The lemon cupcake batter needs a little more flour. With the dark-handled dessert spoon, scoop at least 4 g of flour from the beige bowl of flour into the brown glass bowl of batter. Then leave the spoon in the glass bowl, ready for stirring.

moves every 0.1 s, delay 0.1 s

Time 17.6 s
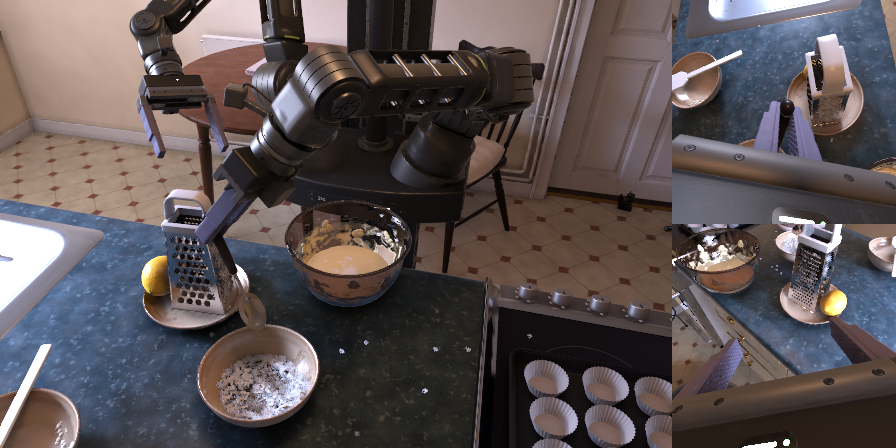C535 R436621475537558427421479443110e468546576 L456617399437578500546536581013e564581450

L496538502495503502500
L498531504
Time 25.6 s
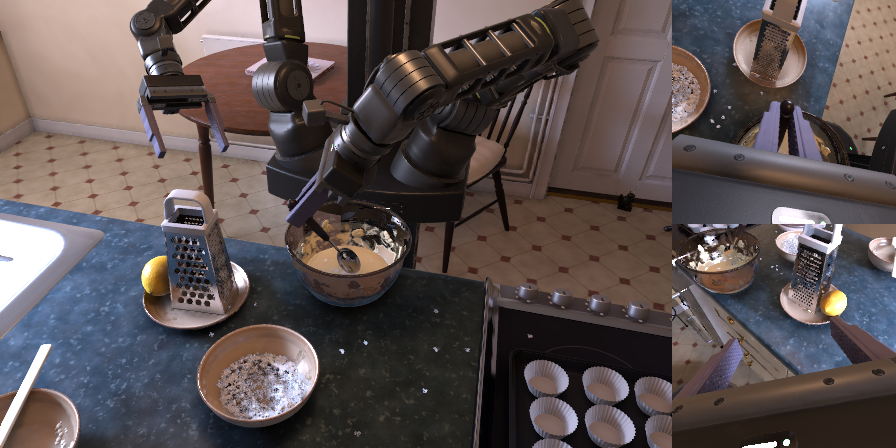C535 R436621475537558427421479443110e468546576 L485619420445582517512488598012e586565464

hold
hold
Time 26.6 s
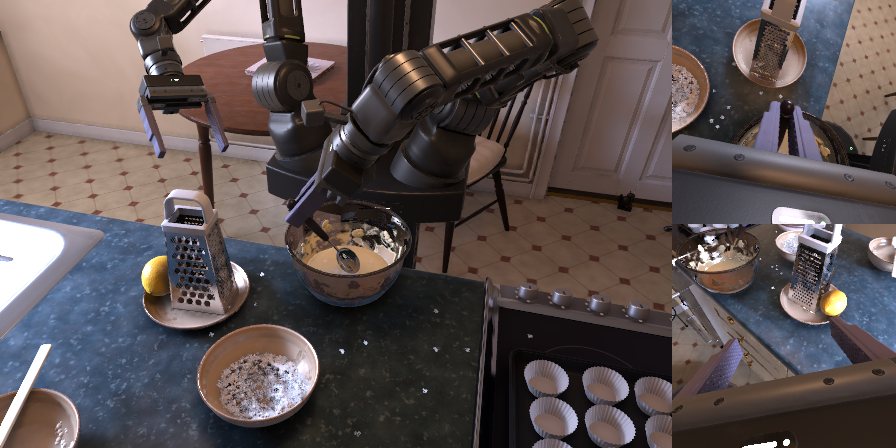C535 R436621475537558427421479443110e468546576 L485619420445582517512488598012e586565464

hold
hold
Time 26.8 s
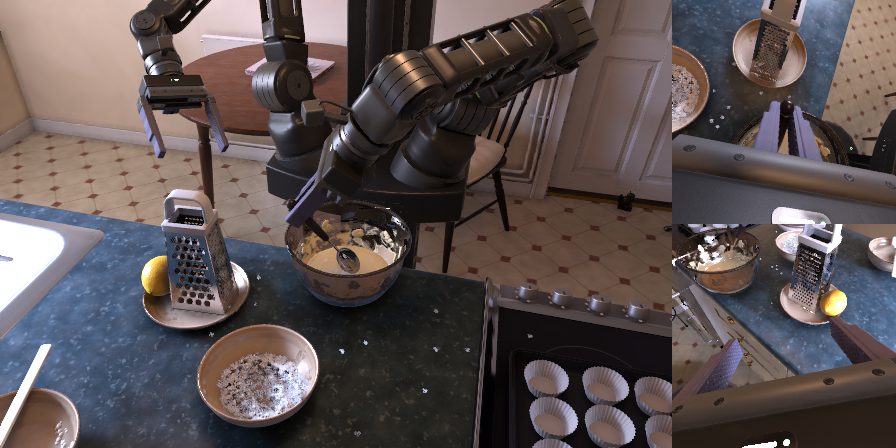C535 R436621475537558427421479443110e468546576 L485619420445582517512488598012e586565464

hold
hold
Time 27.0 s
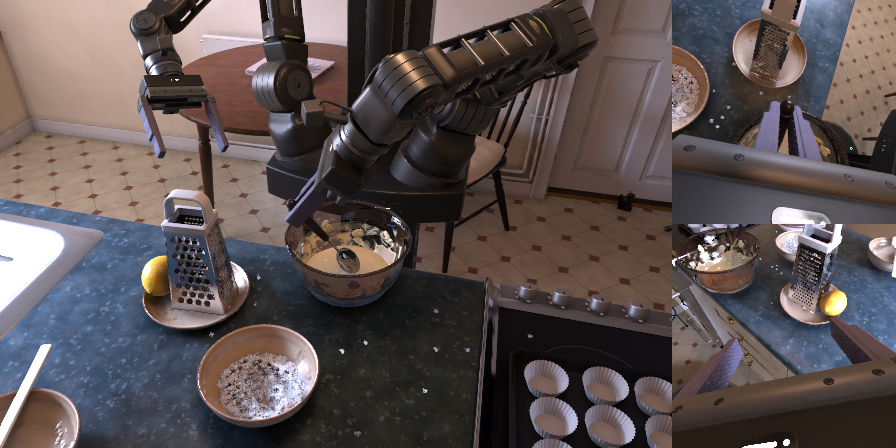C535 R436621475537558427421479443110e468546576 L485619420445582517512488598012e586565464

hold
L498497513494501502500e511495509
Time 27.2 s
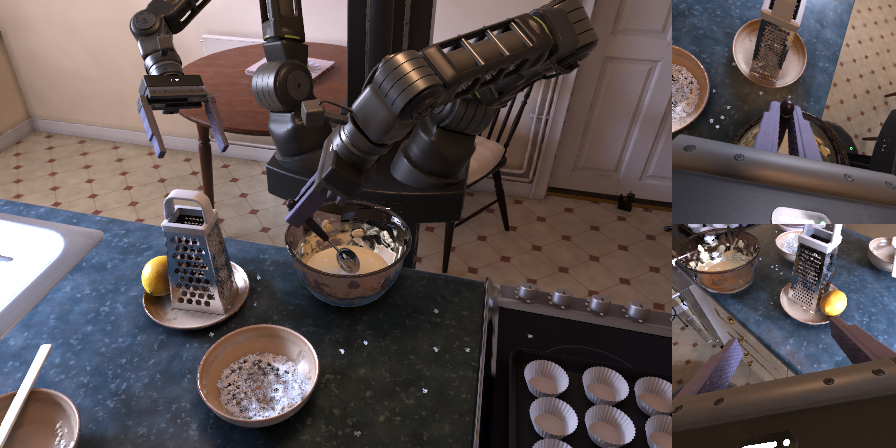C535 R436621475537558427421479443110e468546576 L485619420445582517512488598012e586565464

L494495525487501504500e522490520
L494496531484500504500e525487526
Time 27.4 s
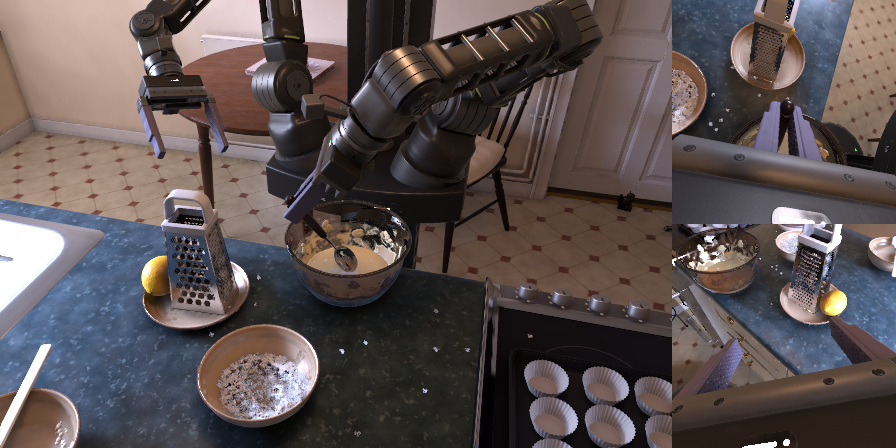C535 R436621474537558427421479443110e468546576 L484618425443581510513498599012e591563469

L493499532484501505500e522488527
L493503532484501505500e519490526
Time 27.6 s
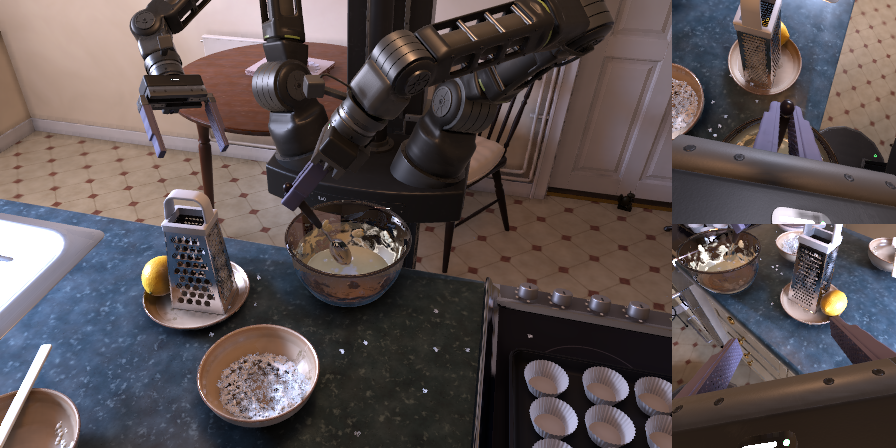C535 R436621475537558427421479443110e468546576 L482618432440580499514511598012e596560475

L494507530485501504500e516493523
L497511519491501503500e511499510
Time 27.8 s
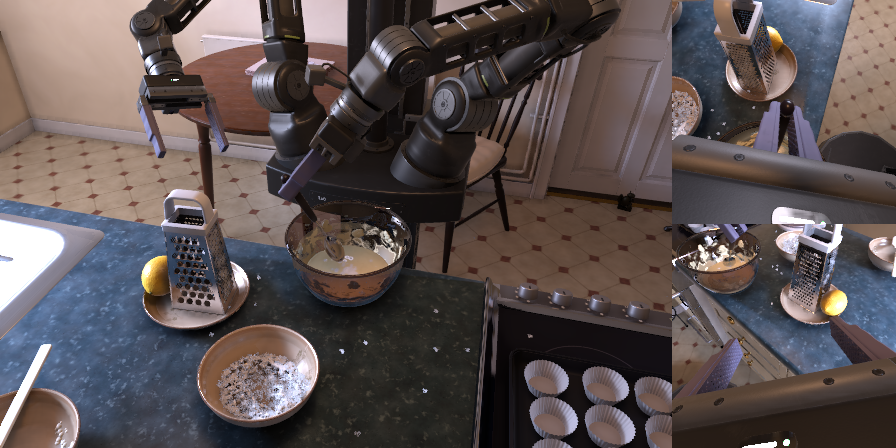C535 R436621475537558427421479443110e468546576 L480620439438577490513523596012e600558480

L500514507497501502500e506503500
L502514501e502503497
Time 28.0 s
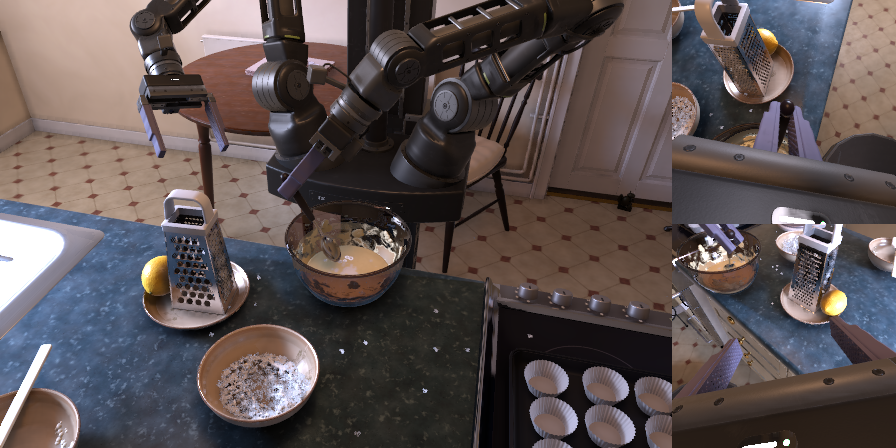C535 R436620475537558427421479443110e468546576 L480623441436576488514526596012e601559481

L502513499e500502497
L502511499e500502497
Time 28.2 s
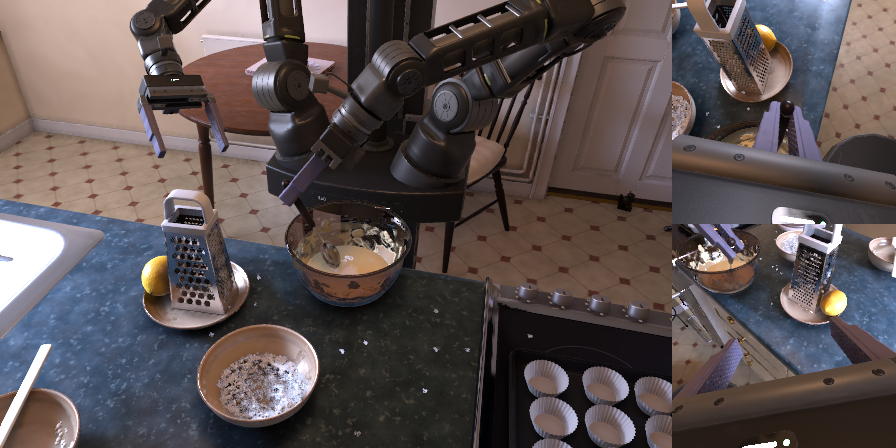C535 R436621475537558427421479443110e468546576 L481625441436576489514526596012e601559480

L502509500e500501498
L501508500e499501499
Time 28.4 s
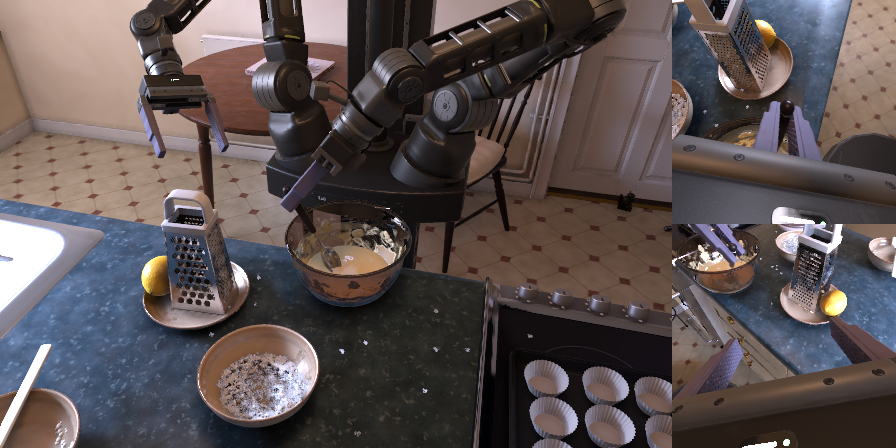C535 R436621475537558427421479443110e468546576 L481628440436576489514526596012e601559480

L501506500e499501499
L501503501e500500499
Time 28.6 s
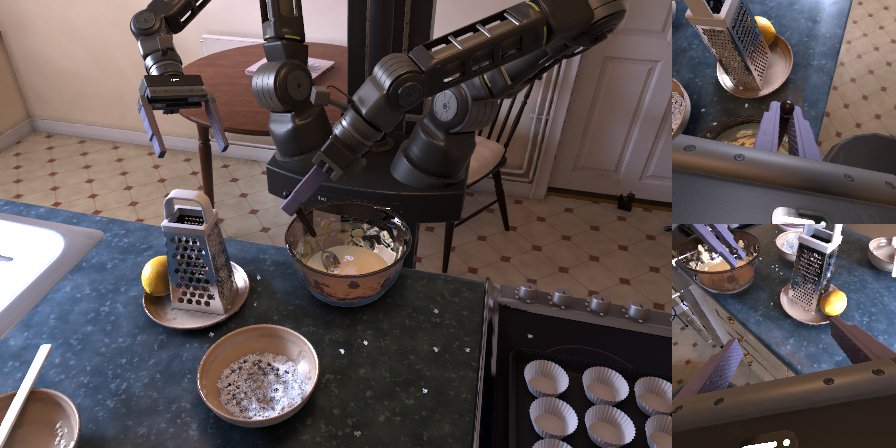C535 R436621475537558427421479443110e468546576 L481630440436576489514526596012e601560479

Le500499500
hold
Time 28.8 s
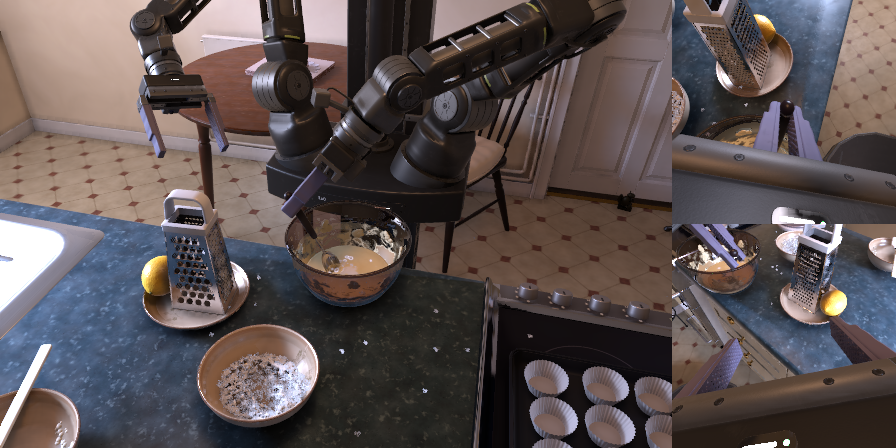C535 R436621475537558427421479443110e468546576 L481630440436576489514526596012e601560479

hold
hold
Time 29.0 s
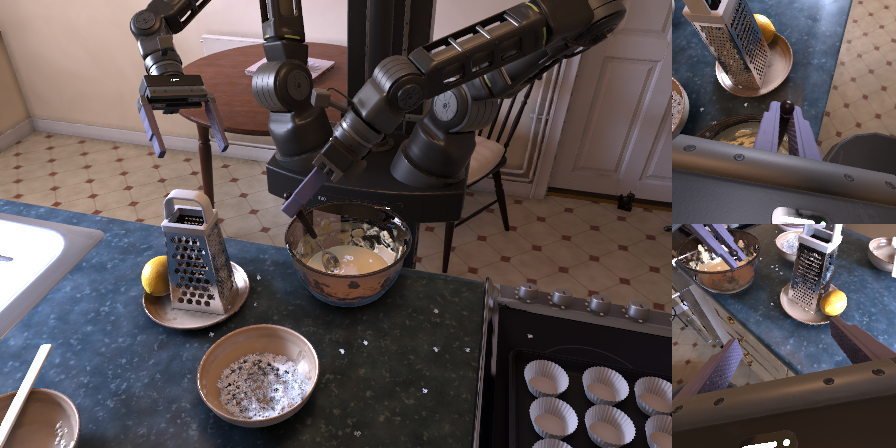C535 R436621475537558427421479443110e468546576 L481630440436576489514526596012e601560479

hold
hold
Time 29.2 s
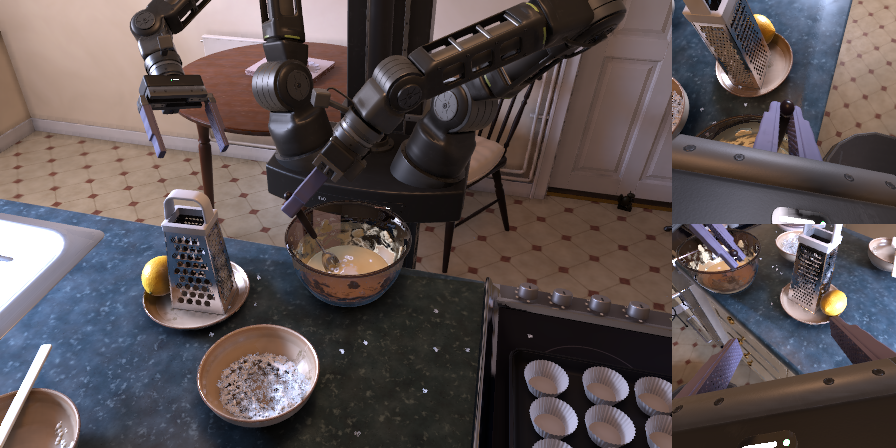C535 R436621475537558427421479443110e468546576 L481630440436576489514526596012e601560479

L500500500500500500521
hold
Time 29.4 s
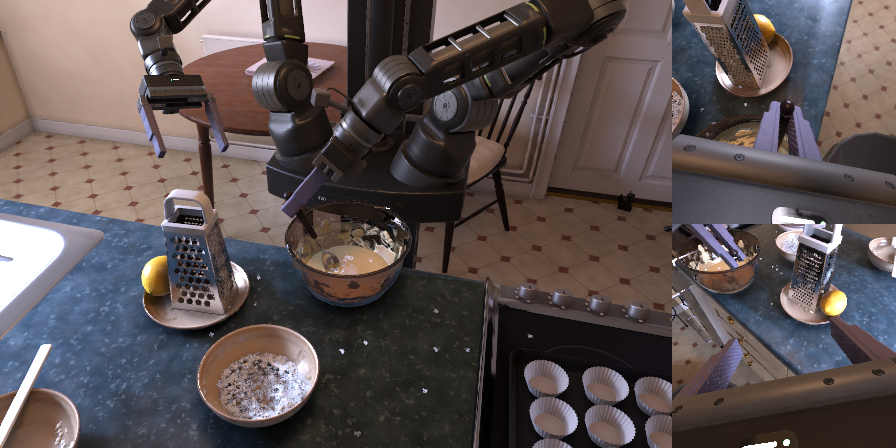C535 R436621475537558427421479443110e468546576 L481630440436576489514526596012e601560479

hold
L501499501
